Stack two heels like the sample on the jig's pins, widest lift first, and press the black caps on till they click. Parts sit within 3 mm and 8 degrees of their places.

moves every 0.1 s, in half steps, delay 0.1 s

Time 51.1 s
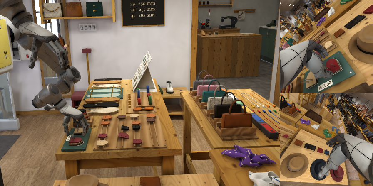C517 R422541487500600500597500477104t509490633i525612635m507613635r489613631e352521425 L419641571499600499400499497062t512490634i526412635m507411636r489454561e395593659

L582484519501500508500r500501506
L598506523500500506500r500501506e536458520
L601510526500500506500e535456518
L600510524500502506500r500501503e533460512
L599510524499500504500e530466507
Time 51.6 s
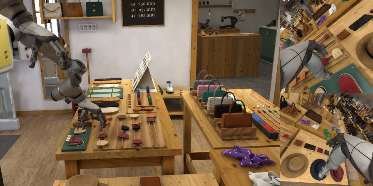C517 R422541487500600500597500477104t509490633i525612635m507613635r489613631e352521425 L441639576492600500400492498070t511493634i526406635m507406636r489456570e404583664

L597512525499500504500e528470501
L599512524497500505500r500500501e528470495
L598516523497502505500e528474489
L594516524499500504500e528478482
L576518519499500504500e520486479
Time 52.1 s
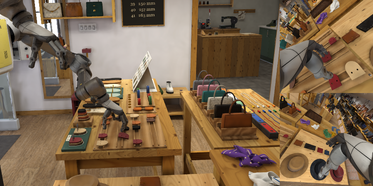C517 R422541487500600500597500477104t509490633i525612635m507613635r489613631e352521425 L466643582486599500401486499070t511493634i526406635m507406636r489456571e411575664

L553516514e515492480
L525510506
hold
hold
hold
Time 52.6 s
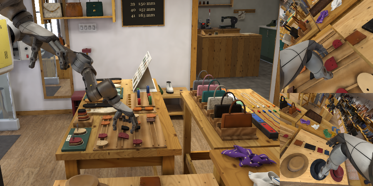C517 R422541487500600500597500477104t509490633i525612635m507613635r489613631e352521425 L476646584484599499401484499070t512493634i526406635m507406636r489456571e415573661

hold
hold
hold
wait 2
L496522501
L496542499500502500500
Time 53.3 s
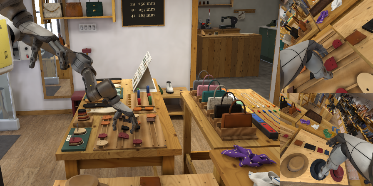C517 R422541487500600500597500477104t509490633i525612635m507613635r489613631e352521425 L476646584485599499401485499070t512493634i526406635m507406636r489456571e414573661

L483536499501502496500
L473514501499500492500
L465504501499500485500
L465504503499500479500
L484504501500500481500
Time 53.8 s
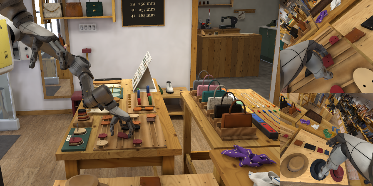C517 R422541487500600500597500477104t509490633i525612635m507613635r489613631e352521425 L472652584490600500400490499070t512493634i526406635m507406636r489456571e410578661

L502502499500500487500
L508502498
hold
hold
L499496503
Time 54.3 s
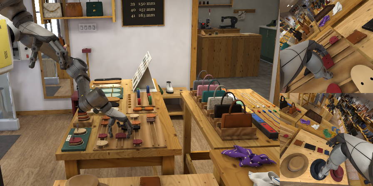C517 R422541487500600500597500477104t509490633i525612635m507613635r489613631e352521425 L471654583500600500400500499070t511493634i526406635m507406636r489456571e407581662

hold
hold
hold
L499496503
L499496503
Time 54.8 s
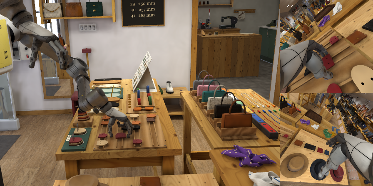C517 R422541487500600500597500477104t509490633i525612635m507613635r489613631e352521425 L471653584500600500400500499070t511493634i526406635m507406636r489456571e407581662

hold
hold
L503500503500494500500t501497500i500504500m500504500
L506500506500490500500t501495500i500505500m500505500
L506498504499492498500i500505500m500505500
Lt501496500i500505500m500505500
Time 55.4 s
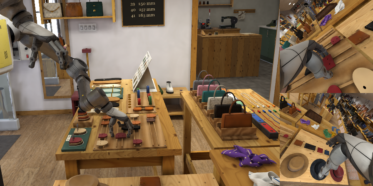C517 R422541487500600500597500477104t509490633i525612635m507613635r489613631e352521425 L472653584500600500400500495063t512489634i526410635m507410636r489456571e407581661

Lt501496500i500505500m500505500
Lt501496500i500505500m500505500
Lt501496500i500505500m500506500
Lt500501500i500505500m500506500
Lt500498500i500501500m500501499
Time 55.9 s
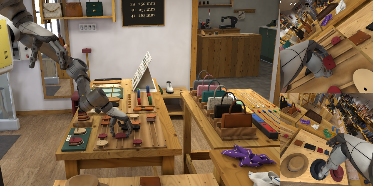C517 R422541487500600500597500477104t509490633i525612635m507613635r489613631e352521425 L473653584500600500400500494052t513486634i526417635m507417636r489456571e407582661

Lt501492500i500501500m500501499r500500499
L499488503t501487499i499502500m500503499r500500497e510490499
L499474503500502500500t501488499i499504499
L498456501500514500500t501489499i499506499m500507499r500500497
L496446501500530500500t501490499r500500497
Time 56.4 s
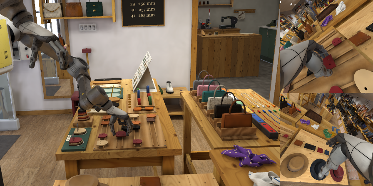C517 R422541487500600500597500477104t509490633i525612635m507613635r489613631e352521425 L473650584500600500400500496051t513484634i525417635m507417636r489456569e408580662

L496438501500538500500t501489499r500500497
L491440505501538502500t501489498r500499497
L478448509501538502500t501489498r500499497e512446544
L464460512498538501500t500489499r500499497e504452549
L451478516498538501500t500489499r500499497e493462551
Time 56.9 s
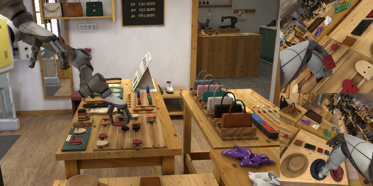C517 R422541487500600500597500477104t509490633i525612635m507613635r489613631e352521425 L470636585500600501404500529050t513484634i525418635m507417636r489455564e411569672

L443492519498538501500t500489499
L439498520500540500500t500489499r500499498
L439500520501540502500t500489499r500499499
L441500519501538502500t500488499
L439500520499538503500t500488499
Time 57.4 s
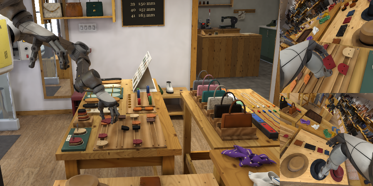C517 R422541487500600500597500477104t509490633i525612635m507613635r489613631e352521425 L455634590501600500420500560050t513484634i525418635m507418636r489454560e407560685

L439500520498538501500t500489499
L439500520500538500500t500489499
L441500519501538502500t500489499e499458523
L441500519501538502500t500488499e502454520
L441500519499538503500t500488499
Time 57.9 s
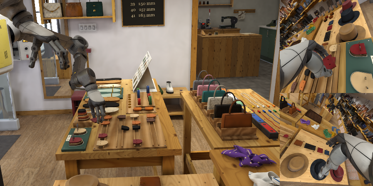C517 R422541487500600500597500477104t509490633i525612635m507613635r489613631e352521425 L440634594501600500445500583050t513484634i525418635m507418636r489454560e404552694

L441500519499538503500t500489499
L441500519501538502500t500489499
L441500519500538500500t500489499
L441504519501538502500t500489499
L443510519501538502500t500488498
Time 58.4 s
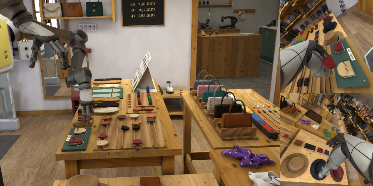C517 R422541487500600500597500477104t509490633i525612635m507613635r489613631e352521425 L425634599501600499476501597050t513484634i525418635m507418636r489454560e403542699

L452512514501532502500t500488498
L462514513501522502500t500489499
L475514508501512502500t500489499i500505499
L487514504t500489499
L494510500t500488499
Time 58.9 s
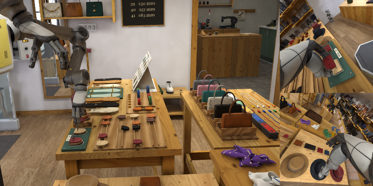C517 R422541487500600500597500477104t509490633i525612635m507613635r489613631e352521425 L416638602500600500497500600050t513484634i526418635m507418636r489454560e406537698

Lt500488499
Lt500489499
L498498501t500489499
Lt500489499
Lt500488499
Lt500488499
L497500499t500488499
Lt500489499
Lt500489499
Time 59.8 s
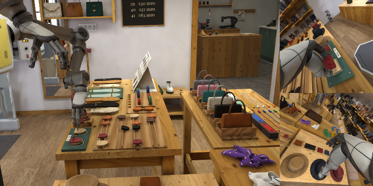C517 R422541487500600500597500477104t509490633i525612635m507613635r489613631e352521425 L415639602499600500497500600050t513484634i526418635m507418636r489454560e406538698

Lt500489499
Lt500488499i500504500
Lt500488499
Lt500488499
Lt500489498
Lt500489498i499505499
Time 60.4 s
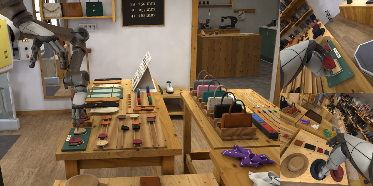C517 R422541487500600500597500477104t509490633i525612635m507613635r489613631e352521425 L415639602499600500497500600050t513484634i526418635m507417636r489454560e406538698

Lt500489498
Lt500489499
L497502499t500489499
L499508498t500489499
L499514498t500488499
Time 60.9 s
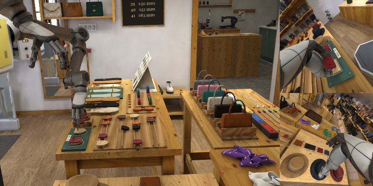C517 R422541487500600500597500477104t509490633i525612635m507613635r489613631e352521425 L415639602499600500497500600050t513484634i526418635m507418636r489454560e406539698

L498524501t500488499
L496538501t500488499
L496544501t500489499
L498536501499500498500t500489499m499506498
L498522501t500488499
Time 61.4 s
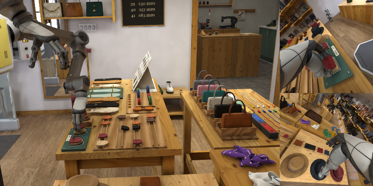C517 R422541487500600500597500477104t509490633i525612635m507613635r489613631e352521425 L415647602499600500497500600050t513484634i526418635m507418636r489454560e405545696

L498510501t500488499
Lt500488499
Lt500488499
Lt500488499
Lt500494499i500502500m500503499
L498500501t500499500i500501500m500501500
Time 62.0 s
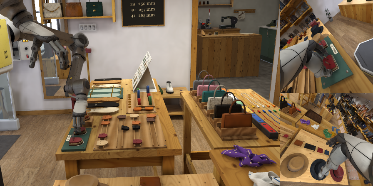C517 R422541487500600500597500477104t509490633i525612635m507613635r489613631e352521425 L415650602500600500497500600050t513485634i526418635m506418635r489454560e404548696

Lt500501500i500499500m500499500
hold
L498494501t500501500i500499500m500499500
L498482501i500499500m500499500
L497466499500492500500t499504500i500496500m500496500
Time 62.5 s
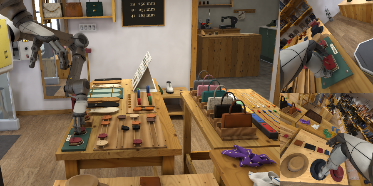C517 R422541487500600500597500477104t509490633i525612635m507613635r489613631e352521425 L416650602500600500497500600054t512487634i526417635m506416635r489454560e404548696

L497446499500478500500t499505500i500492500m500492500r500502505
L500434506500466500500t500503500r500503507
L505432515500460500500r500502507
L516446529500460500500r500501505e459486537
L528464541499460498500r500500504e461484534
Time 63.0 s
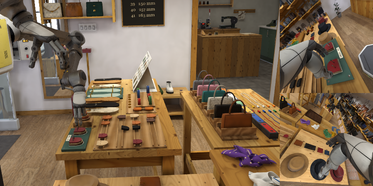C517 R422541487500600500597500477104t509490633i525612635m507613635r489613631e352521425 L416637603499600500476500597066t512491634i526409635m506408635r489457567e396545703

L536480553499460498500
L538486557500460500500
L538490559500460500500t500499500
L538492559502460499500
L538496557502460499500
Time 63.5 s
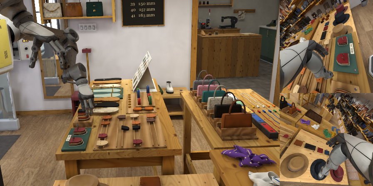C517 R422541487500600500597500477104t509490633i525612635m507613635r489613631e352521425 L425631616499600499443500582066t512491634i526409635m506408635r489457571e386541711

L538498559501460497500
L538502557499460498500
L538508557499460498500
L537516555502462499500
L533530550502462499500
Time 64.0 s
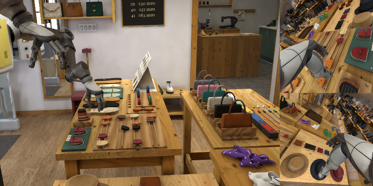C517 R422541487500600500597500477104t509490633i525612635m507613635r489613631e352521425 L436631631500600499418500557066t512490634i526409635m506408635r489457571e378541715

L530540545499460498500
L526546542501460497500e489546491
L526546542502460499500
L528546541502460499500
L525542536500462500500
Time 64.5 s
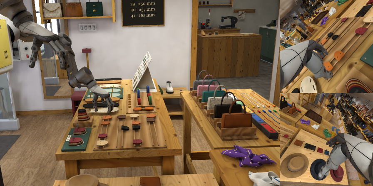C517 R422541487500600500597500477104t509490633i525612635m507613635r489613631e352521425 L444641644500600500403500524066t512490634i526409635m506408635r489457571e374550714

L518532528501462497500
L510522518501468497500
L504508507502482499500
hold
L497498499
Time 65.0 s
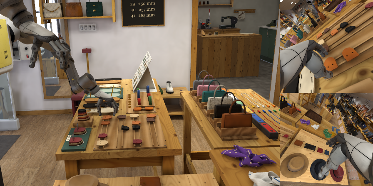C517 R422541488500600500597500477104t509490633i525612635m507613635r489613631e352521425 L449649650500600500400500496066t512490634i526409635m506408635r489456571e372560711

hold
L497506499t500497500i500504500m500503500
L497520499t501496500i500505500m500505500
L498526501t501496500i500505500m500505500
Lt501496500i500505500m500505500
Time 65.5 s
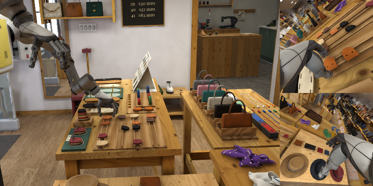C517 R422541487500600500597500477104t509490633i525612635m507613635r489613631e352521425 L449651650500600500400500496060t512488634i526412635m506411635r489456571e372561710

Lt501496500i500505500m500505500
L496498499t501496500i500505500m500505500
Lt500501500i499500500m500505500
Lt500498500i499501500m500501500
L497490499t500493499i500503500m500502499r500500499
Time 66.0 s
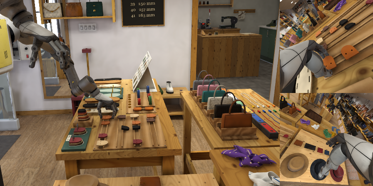C517 R422541487500600500597500477104t509490633i525612635m507613635r489613631e352521425 L449653650500600500400500496052t513486634i526417635m506418636r489456571e371563710

L499472498t501487499i500505500m500503499r500500497
L499444498t501489499m500504499e513460515
L497416497t501489499i499507499m500506499r500500497e516440522
L489412478t501489499r500500497e516448516
L476436445t501489499r500500497e518490496
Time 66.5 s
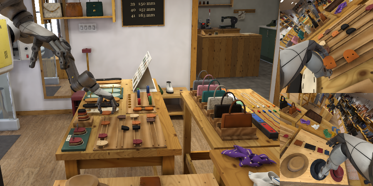C517 R422541487500600500597500477104t509490633i525612635m507613635r489613631e352521425 L449643650500600500400500496050t513484634i526417636m506417635r489456568e373555713

L464466417t501489499r500499497e522530478
L460488404e524558465
L459496400t501489499r500499497e523570455
L458498398e524574446
L456500399e524574439
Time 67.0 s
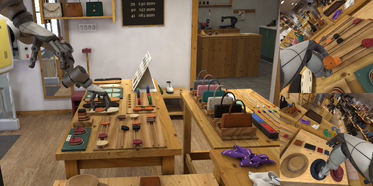C517 R422541487500600500597500477104t509490633i525612635m507613635r489613631e352521425 L441634630500600500400500496050t513484634i526417636m506418636r489455563e378562707

L457500401t501489499r500499498e524574433
L457500401e524572427
L459498400500502500500e524570419
L457498401e520568413
L457498401e518562408
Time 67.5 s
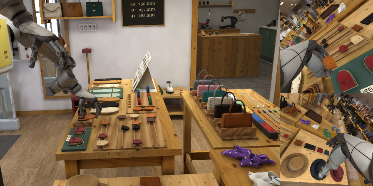C517 R422541487500600500597500477104t509490633i525612635m507613635r489613631e352521425 L430634604500600500400500496050t513484634i526417636m506418636r489454560e383581689

L457502401e517558404
L459504402e514552401
L460508410e507546407
L467512427e502534423
L477518449e498522448
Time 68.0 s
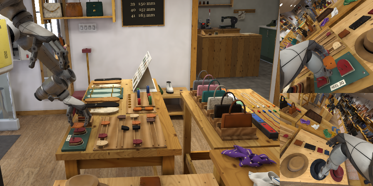C517 R422541487500600500597500477104t509490633i525612635m507613635r489613631e352521425 L420635578500600500400500496050t513484634i526417636m506418636r489454560e387596665

L487518475
L494514494
hold
L499500503498500501500
hold
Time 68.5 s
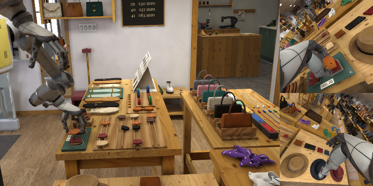C517 R422541487500600500597500477104t509490633i525612635m507613635r489613631e352521425 L417639571500600500400500496050t513484634i526417636m506418636r489454560e386599658

hold
L499500504500498500500
L502502506500496500500
L502502506500496500500
hold
